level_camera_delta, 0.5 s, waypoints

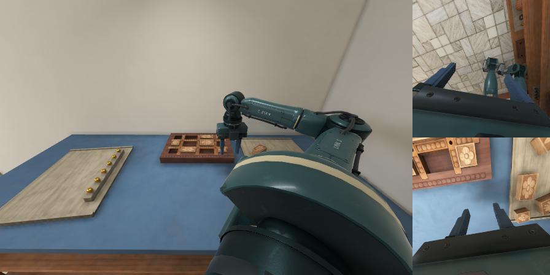R 98 348 495, 1 100 1, 100 -1 9, 53. L -379 317 -179, -1 100 0, 54 1 84, 110. Base. Head -57 30. Camera 465, 0 50 87, 100 0 0

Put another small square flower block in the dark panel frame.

R638531417499493500500 L500500500 E501500
